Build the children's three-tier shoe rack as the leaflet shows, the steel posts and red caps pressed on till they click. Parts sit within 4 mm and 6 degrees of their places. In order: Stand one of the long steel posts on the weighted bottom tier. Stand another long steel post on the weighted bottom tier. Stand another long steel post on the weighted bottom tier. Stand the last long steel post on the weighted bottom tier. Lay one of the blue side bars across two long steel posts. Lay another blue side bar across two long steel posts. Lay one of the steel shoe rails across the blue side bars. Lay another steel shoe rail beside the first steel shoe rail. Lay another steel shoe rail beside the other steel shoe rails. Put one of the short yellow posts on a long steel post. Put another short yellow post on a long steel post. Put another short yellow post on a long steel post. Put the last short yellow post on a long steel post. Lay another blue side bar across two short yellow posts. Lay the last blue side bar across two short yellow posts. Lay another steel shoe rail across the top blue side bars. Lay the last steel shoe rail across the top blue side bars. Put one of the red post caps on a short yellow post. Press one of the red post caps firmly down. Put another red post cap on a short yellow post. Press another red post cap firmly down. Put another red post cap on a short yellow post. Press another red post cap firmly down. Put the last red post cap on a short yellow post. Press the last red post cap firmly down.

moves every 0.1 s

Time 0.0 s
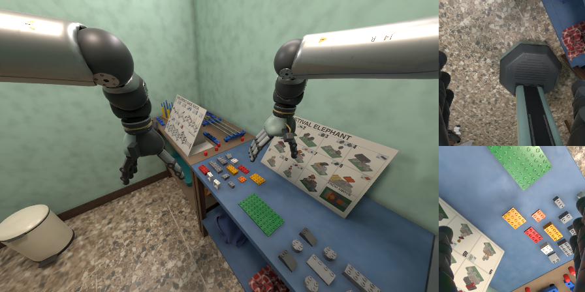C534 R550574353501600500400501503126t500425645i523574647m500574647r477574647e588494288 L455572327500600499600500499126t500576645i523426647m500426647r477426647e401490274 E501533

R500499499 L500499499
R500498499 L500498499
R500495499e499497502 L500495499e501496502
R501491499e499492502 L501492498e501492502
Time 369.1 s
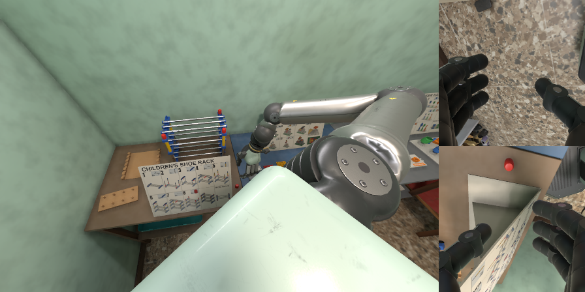C552 R530656338477596488544499410044t500469645i523530647m500530646r477530646e610554329 L481770133502591458526540588050t500534645i523467647m500467647r477467647e455633178 E459552

R498555500500496501500
R499552500500496501500e473505526
R499545499501497501500e476512521 Le499500500
R498538498501498501500e480515515
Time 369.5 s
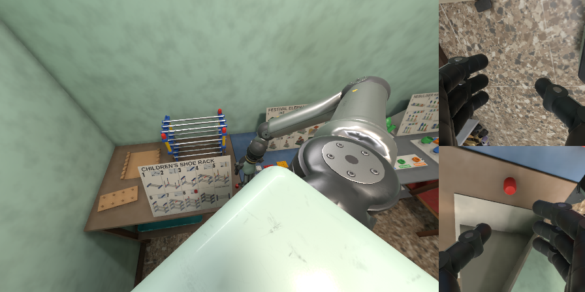C552 R531676338477596486549499413044t500469645i523530647m500530646r477530646e600555340 L481769133502591458526540588050t500534645i523467647m500467647r477467647e454633177 E459552

R498533498500498501500e484515511
R499522499
R499509499
hold
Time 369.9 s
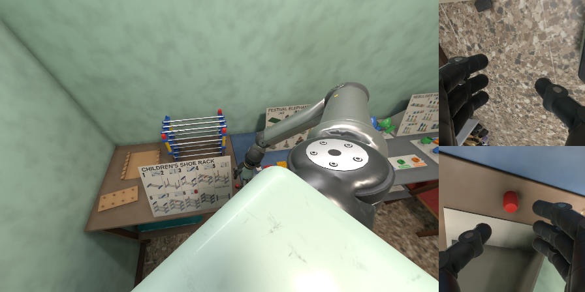C552 R530688338477596485551499414044t500469645i523530647m500530646r477530646e594560344 L482770133502591458526540588050t500534645i523467647m500467647r477467647e455633178 E459552

hold
hold
hold
R499500499
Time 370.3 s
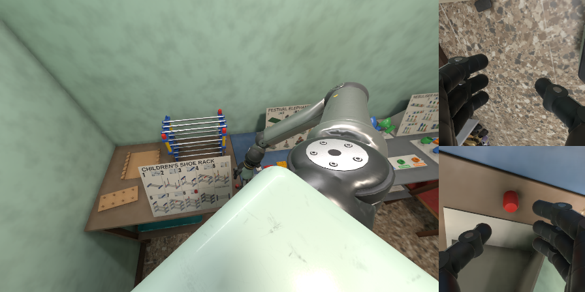C552 R530688338476596486551500414044t500469645i523530647m500530646r477530646e594560344 L482770133502591458526540588050t500534645i523467647m500467647r477467647e455633178 E459552

hold
R499499499
hold
hold
R500503499t500501500i500499500r500499500
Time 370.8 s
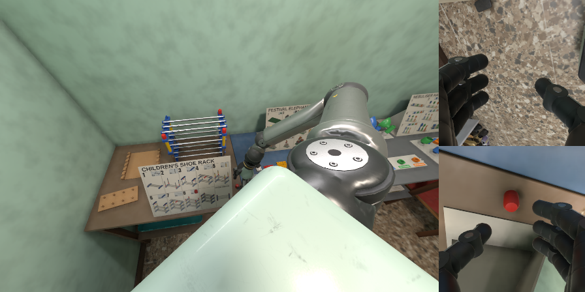C552 R530689338476596486551500414044t500469645i523530647m500530646r477530646e594560344 L482770133502591458526540588050t500534645i523467647m500467647r477467647e455633178 E459552

R500508499i500499500r500500501
R500514499t500507499i500497500m500497500r500497500
R499517499t500502500i500499500m500499500r500499500
R499517499t500502500i500499500r500498500
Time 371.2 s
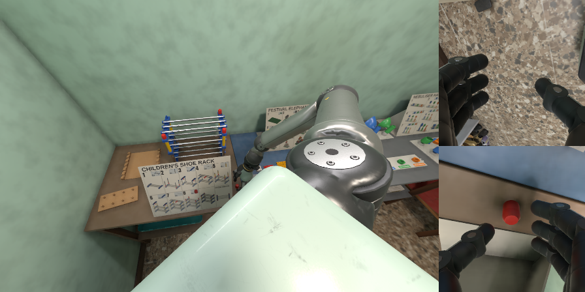C552 R530695338477596485551499414040t500472645i523528647m500529646r477529647e591563346 L482770133502591458526540588050t500534645i523467647m500467647r477467647e455633178 E459552

R500514499t500499500i500499500m500498500
R500510499
R500507499r500499500
hold
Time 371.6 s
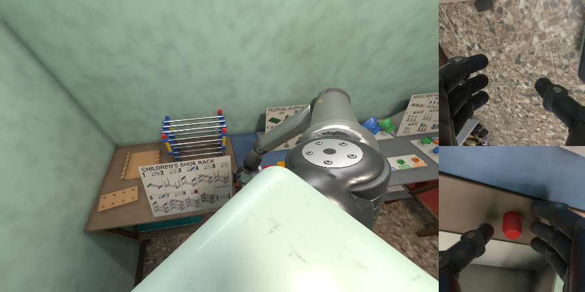C552 R530700338477596485551499414039t500471645i523527647m500527646r477528647e588567347 L482770133502591458526540588050t500534645i523467647m500467647r477467647e455633178 E459552

hold
hold
Rt500511500i500497500m500492502r500497500
Rm500482495
Rm500482494
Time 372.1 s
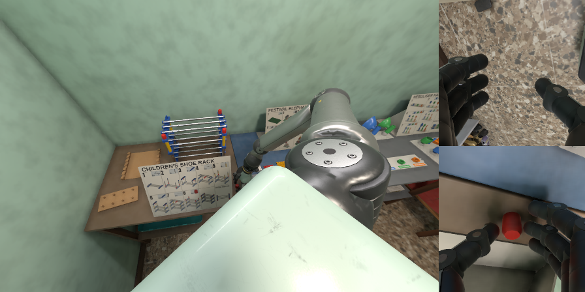C552 R530700338477596486551500414020t500479645i523525647m500516645r477525647e588567347 L482770133502591458526540588050t500534645i523467647m500467647r477467647e455633178 E459552

Rm500482493
Rt500505500m500483492
Rt500509499m500483492
Rt500513497m500484492
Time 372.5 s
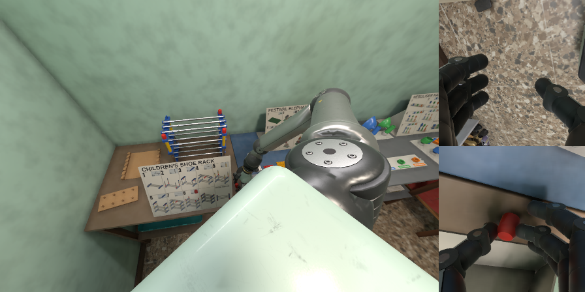C552 R530700338477596486551500414017t500477647i523524647m500511642r477525647e588567347 L482770133502591458526540588050t500534645i523467647m500467647r477467647e455633178 E459552

Rt500519495m500484491
Rt500523492
Rt500525489
hold
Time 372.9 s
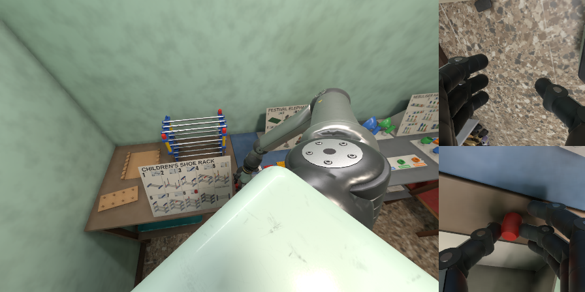C552 R530700338477596486551500414016t500482646i523524647m500515643r477525647e588567347 L482770133502591458526540588050t500534645i523467647m500467647r477467647e455633178 E459552

hold
R500491499
R501481501500502500500
R504470509500506500500
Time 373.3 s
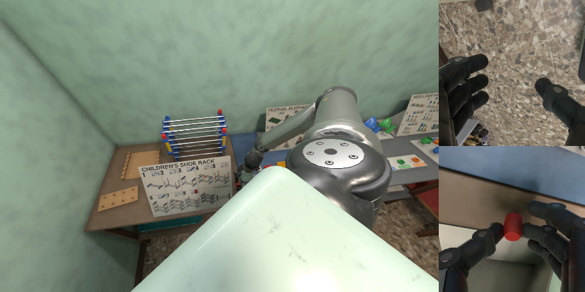C552 R531694339476596486549499413016t500484644i523524647m500517643r477525647e591564346 L482770133502591458526540588050t500534645i523467647m500467647r477467647e455633178 E459552

R507463517500511500500
R512459525500518500500
R514456533500524500500
R514456537500528500500
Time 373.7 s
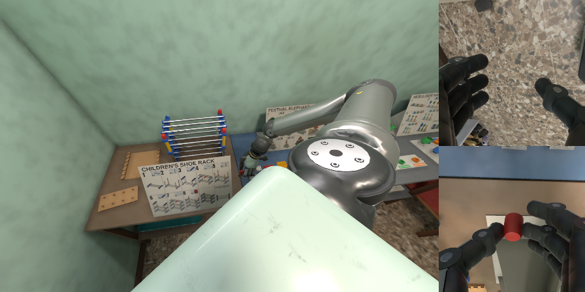C552 R536676352473596494520500402016t500484644i523524647m500517643r477525647e603555337 L481770133502591458526540588050t500534645i523467647m500467647r477467647e455633178 E459552

R512457538500531500500
R508460536500533500500
R505462534500533500500
R501462533500533500500
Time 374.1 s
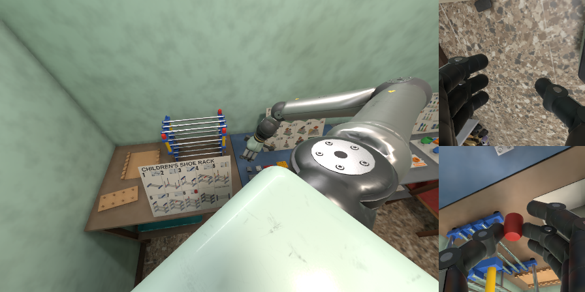C552 R539659368473596508471500404016t500484644i523524647m500517643r477525647e611549329 L481770133502591458526540588050t500534645i523467647m500467647r477467647e455633178 E459552

R498462533500533500500
R494463533500533500500
R490462533500534500500
R486460534500534500500
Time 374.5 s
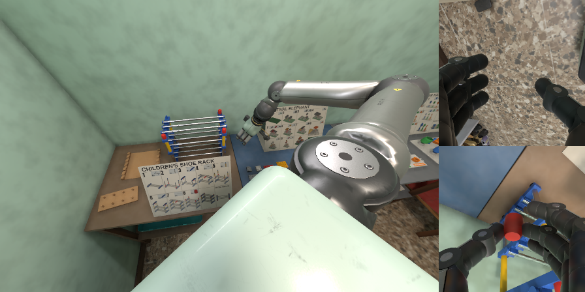C552 R537642384481596520428500431016t500484644i523524647m500517643r477525647e610549330 L481770133502591458526540588050t500534645i523467647m500467647r477467647e455633178 E459552

R482459534499533500500
R479461533499530500500
R478462532500526500500
R479466527500521499500e468494526
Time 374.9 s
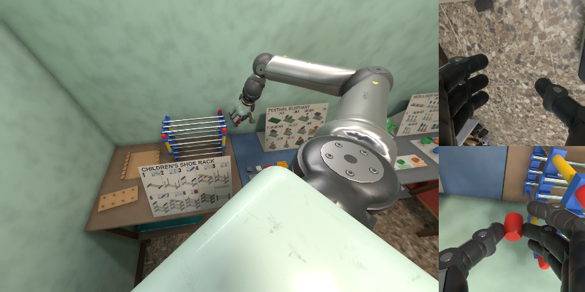C552 R528625399490596526405499467016t500484644i523524647m500517643r477525647e599549341 L481770133502591458526540588050t500534645i523467647m500467647r477467647e455633177 E459552

R482472522500516499500e471491522 Le500500500
R487480516500510500500
R492485510500506500500
R496492503
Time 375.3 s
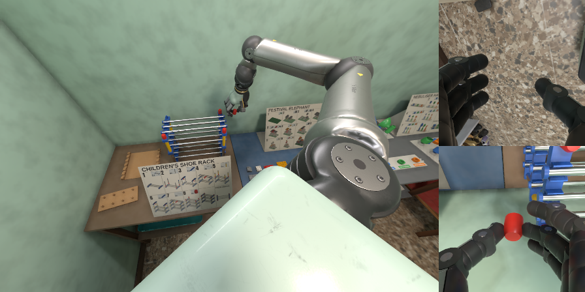C552 R524617405494596527402500481016t500484644i523524647m500517643r477525647e589546348 L482770133502591458526540588050t500534645i523467647m500467647r477467647e456633177 E459552

hold
hold
hold
B500500501
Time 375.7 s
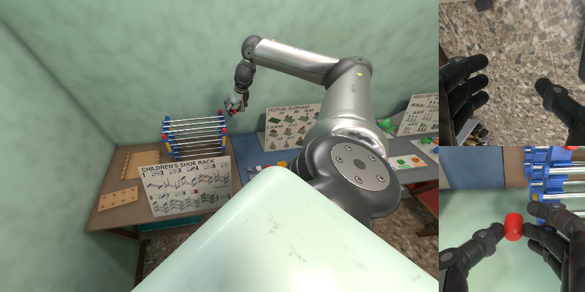C552 R524618405494596527402500481016t500484644i523524647m500517643r477525647e588546349 L482770133502591458526540588050t500534645i523467647m500467647r477467647e455633178 E459552

B501501509
B503503523
B505505538
B507506551
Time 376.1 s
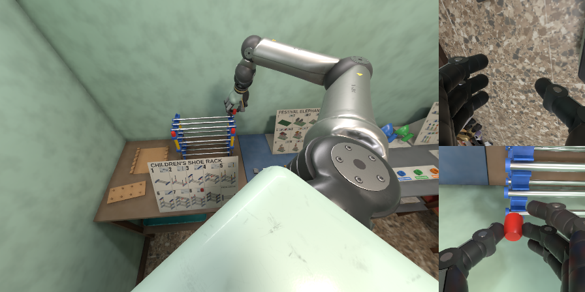C552 R523618405494596527402499481016t500484644i523524647m500517643r477525647e590546347 L481770133502591458525540588050t500534645i523467647m500467647r477467647e454633179 E459552

B508507561
B509508568
B509509568
B508508565
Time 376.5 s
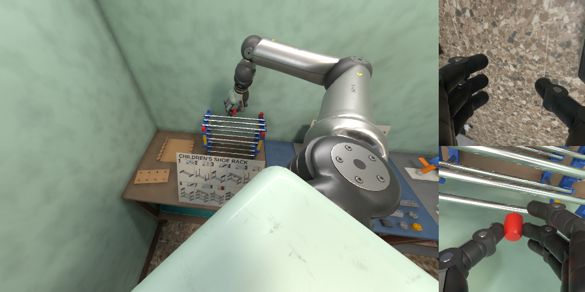C552 R523618405494596527402500481016t500484644i523524647m500517643r477525647e588546348 L481770133502591458526540588050t500534645i523467647m500467647r477467647e455633177 E459552

B507507557
B506506548
B504504534
B502502518
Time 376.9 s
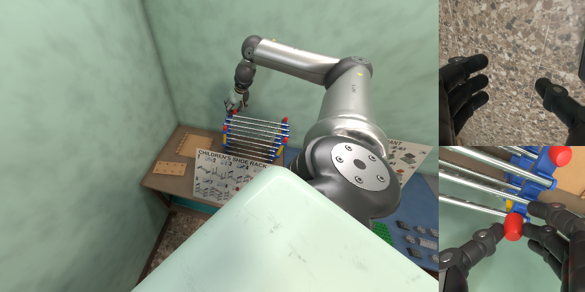C552 R524617405495596527402500481016t500484644i523524647m500517643r477525647e590546348 L482770133502591458526540588050t500534645i523467647m500467647r477467647e456633178 E459552

hold
hold
hold
hold
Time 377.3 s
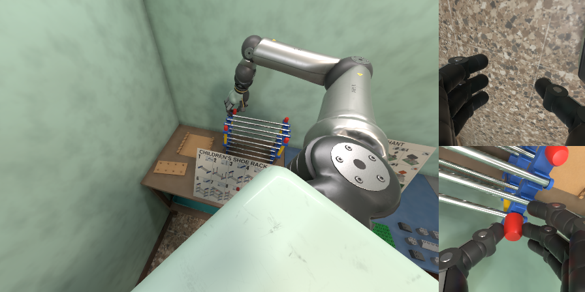C552 R524618405494596527402500481016t500484644i523524647m500517643r477525647e588546349 L481770133502591458526540588050t500534645i523467647m500467647r477467647e455633178 E459552

hold
R498500507500505500500
R498502516500512500500
R497504524500521500500e474494513
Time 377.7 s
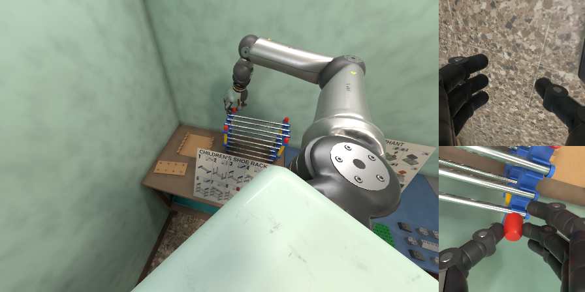C552 R523619411498596527400500494016t500484644i523524647m500517643r477525647e585546351 L481770133502591458526540588050t500534645i523467647m500467647r477467647e455633178 E459552

R496504530500528500500e465487516
R495504532500531499500e457484517
R496506530500530499500e454484515
R497506523501522500500e464488510
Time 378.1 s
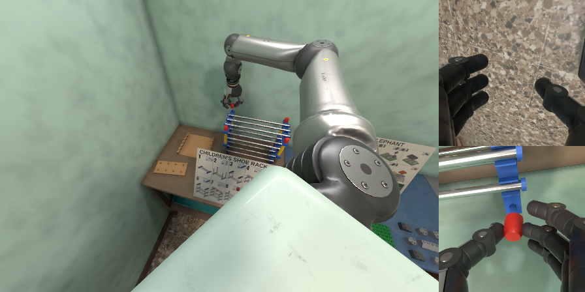C552 R522621424511596525407501537016t500484644i523524647m500517643r477525647e568540357 L482770133502591458526540588050t500534645i523467647m500467647r477467647e456633177 E459552

R499505515501513500500e477493505
R500503506e487498503
R501500500501501500500e496499501
hold
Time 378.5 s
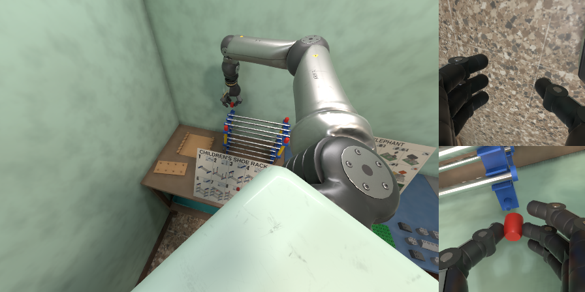C552 R522623428513596525410500544016t500484644i523524647m500517643r477525647e561538359 L482770133502591458526540588050t500534645i523467647m500467647r477467647e455633177 E459552

hold
hold
hold
R499499498
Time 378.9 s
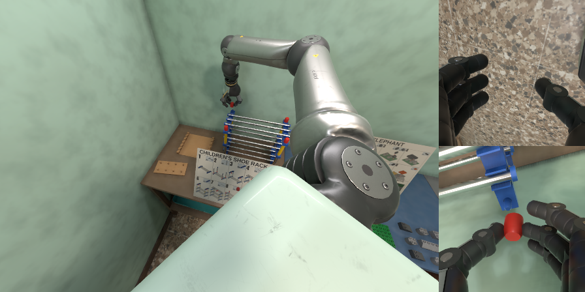C552 R522623428513596525410500544016t500484644i523524647m500517643r477525647e562538359 L482770133502591458526540588050t500534645i523467647m500467647r477467647e456633177 E459552

hold
hold
R501502498499500497500
R502505497498500495500
R502507498498500494500
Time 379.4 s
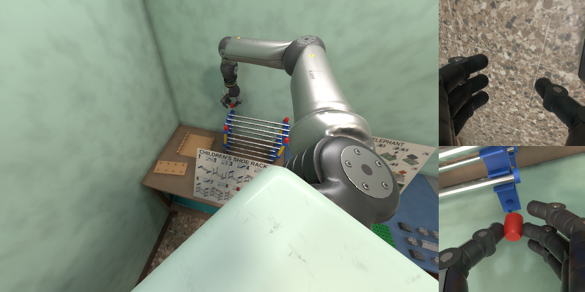C552 R522624427516596523410504544016t500484644i523524647m500517643r477525647e559538359 L482770133502591458526540588050t500534645i523467647m500467647r477467647e455633177 E459552

R503508498498500495500
R502507498499500496500
R501507498
R501507498500500499500
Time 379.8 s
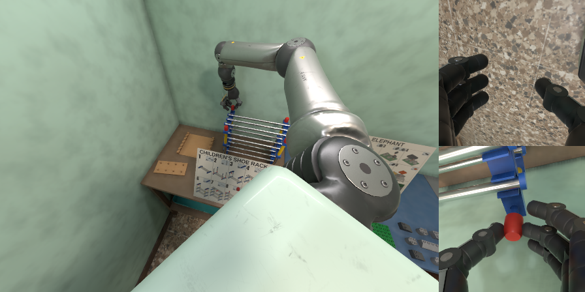C552 R523628427522595522411510544016t500484644i523524647m500517643r477525647e555539360 L482770133502591458526540588050t500534645i523467647m500467647r477467647e456633177 E459552

R501507498
R500508498
R500509499
R500506499
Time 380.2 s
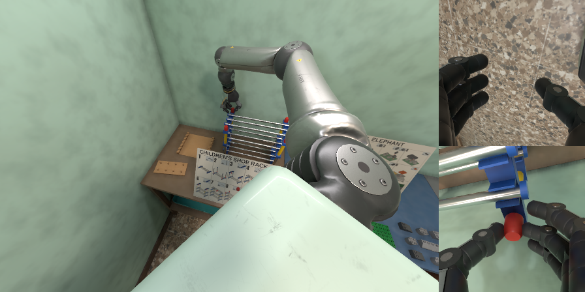C552 R524632427522595521411511544016t500484644i523524647m500517643r477525647e554541360 L482770133502591458526540588050t500534645i523467647m500467647r477467647e456633177 E459552

hold
R500501498
hold
Rt500498501m500483493
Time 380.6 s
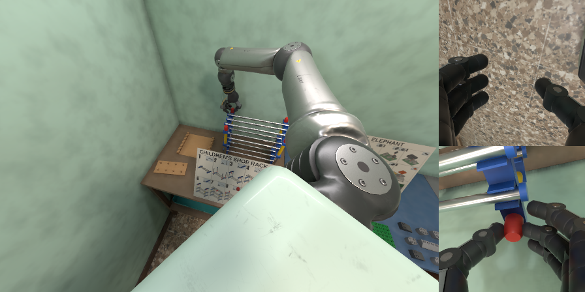C552 R523632427522595522411511544016t500484644i523524647m500517643r477525647e554542361 L482770133502591458526540588050t500534645i523467647m500467647r477467647e456633178 E459552

Rt500499500m500494498
Rm500501500
Ri500501500r500501500
Rt500502499i500502500m500503501r500502500
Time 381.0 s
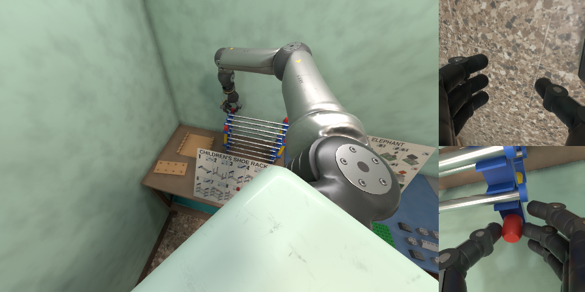C552 R523633427522595521411511544019t500481645i523524647m500517643r477525647e553542361 L482770133502591458526540588050t500534645i523467647m500467647r477467647e456633177 E459552

hold
Rt500498500i500504500m500503501r500504500
Rt500491500i500507500m500509501r500506500
Rt500485500i500508500m500515502r500507500
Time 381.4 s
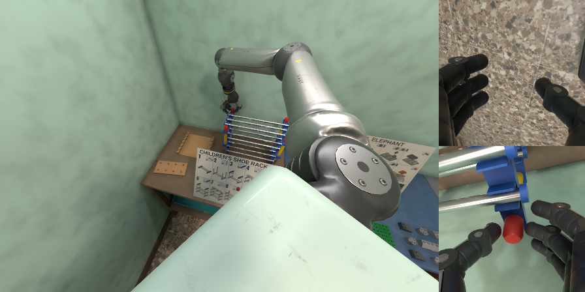C552 R523633427522595521411511544029t500477645i523530647m500523644r477530647e554542360 L482770133502591458526540588050t500534645i523467647m500467647r477467647e455633177 E459552

Rt500489500i500505500m500511502r500504500
Ri500501500m500505502r500501500
Ri500499500m500500501r500499500
Ri500498500m500498500r500498499
Ri500497500m500498500r500498500
Rm500499500
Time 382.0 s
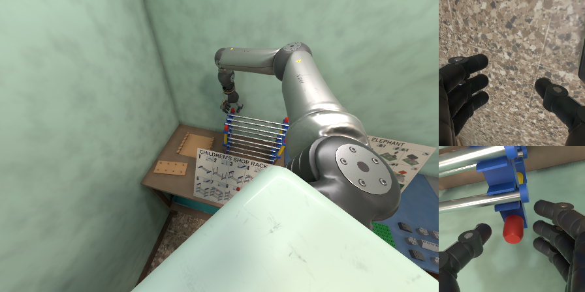C552 R523633427522595521411511544044t500469645i523531647m500530646r477530647e554542360 L482770133502591458526540588050t500534645i523467647m500467647r477467647e456633177 E459552

hold
R500499499500500501500
R500504500498500502500
R500510500497499503500
R500517500496498505500
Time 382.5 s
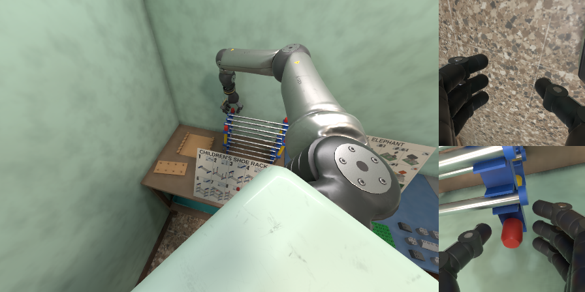C552 R523635428519596519410509543044t500468645i523530647m500530646r477530647e553543361 L482770133502591458526540588050t500534645i523467647m500467647r477467647e456633177 E459552

R500522500494498507500
R501524500493497508500
R500523499494497508500
R500522499495498508500
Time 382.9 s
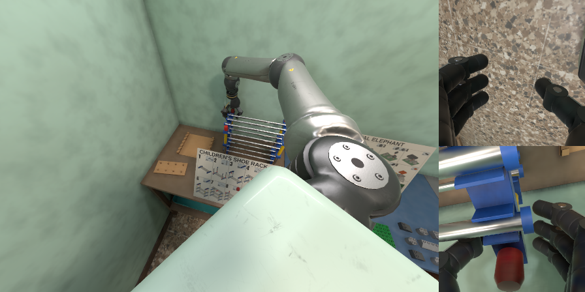C552 R523646428508599510408503539044t500468645i523530647m500530646r477530647e552549361 L482770133502591458526540588050t500534645i523467647m500467647r477467647e455633177 E459552

R501519499496498506500
R501514498497499503500
R500508498
R500505498
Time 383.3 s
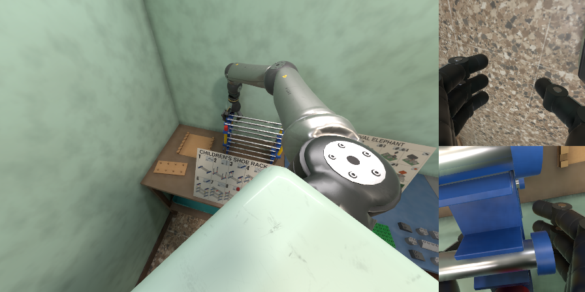C552 R523653428502600505407500538044t500468645i523530647m500530646r477530647e550554361 L482770133502591458526540588050t500534645i523467647m500467647r477467647e455633177 E459552

R500505499
R500506499
R501508498
R501512498
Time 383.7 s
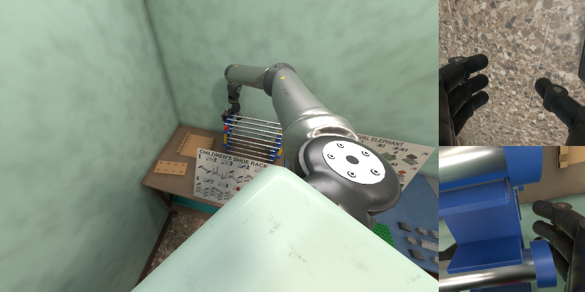C552 R523654429502600506407499538044t500468645i523530647m500530646r477530647e549555362 L482770133502591458526540588050t500534645i523467647m500467647r477467647e456633178 E459552

R502515499
R502515499
R503515499
hold
hold
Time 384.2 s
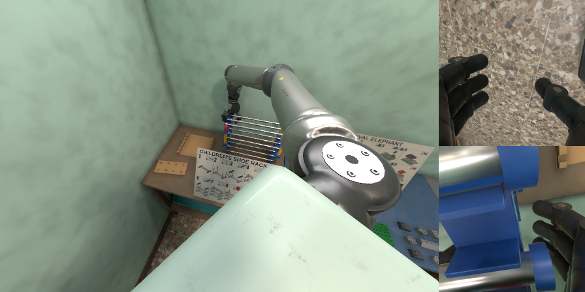C552 R523654429501600506407499538044t500468645i523530647m500530646r477530647e548556363 L482770134502591459526540588050t500534645i523467647m500467647r477467647e456633179 E459552

R503507499t500498500i500502500m500502500r500502500
R503499499t500494500i500505500m500505500r500505500
R502488500t500492500i500508500m500508500r500508500
R501476499
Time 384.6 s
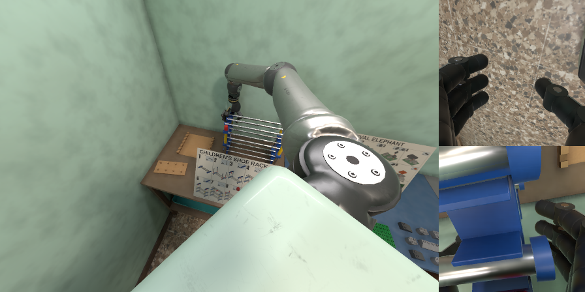C552 R523652428502600505407500538052t500465645i523534647m500534646r477534647e550554361 L482769133502591458526540588050t500534645i523467647m500467647r477467647e455633177 E459552

R500468498e508480501
R500465497e507479500 Le502499500
R500459497
R503455498 L502499500
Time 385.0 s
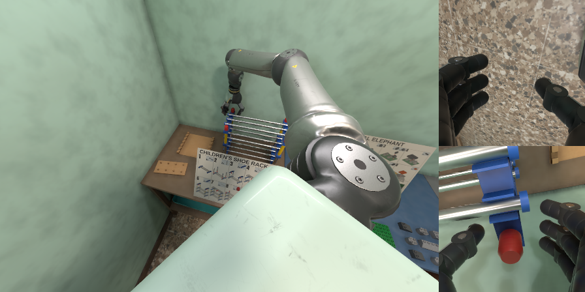C552 R523637428502600506407499538060t500461645i523538647m500538646r477538647e554545361 L482770133502591458526540588050t500534645i523467647m500467647r477467647e456633177 E459552

R520463492500500500500
R535471485e544480489
R545481480
R545488479
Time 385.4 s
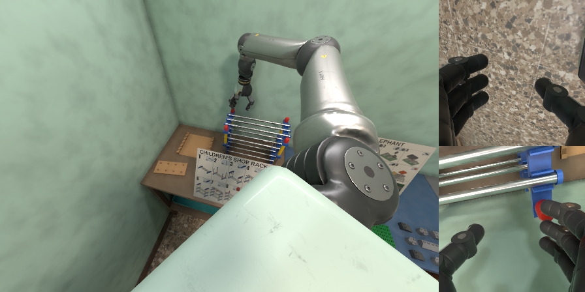C552 R536624423501600506407499538060t500461645i523538647m500538646r477538647e570537356 L482769133502591458526540588050t500534645i523467647m500467647r477467647e455633177 E459552

R541492481
R534494485
R524495489
R515496492
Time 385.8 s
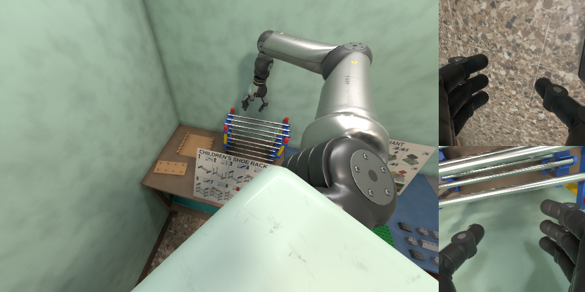C552 R551622416501600506407499538060t500461645i523538647m500538646r477538647e584539350 L481770133502591458526540588050t500534645i523467647m500467647r477467647e455633177 E459552

R507498495
hold
hold
R495496496501500500500
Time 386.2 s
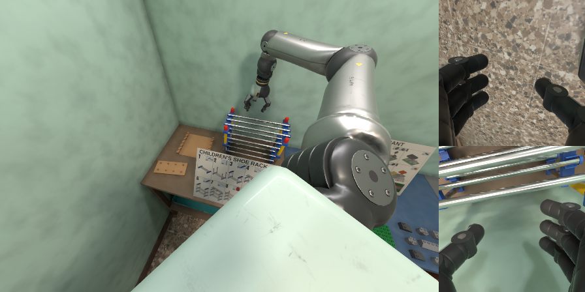C552 R553622415502600505407499537060t500461645i523538647m500538646r477538647e586540349 L482770133502591458526540588050t500534645i523467647m500467647r477467647e455633177 E459552

R489493493503500500500
R480488489505500499500e506496496
R471484485507500499500e505493496
R465482482508500500500e503492497
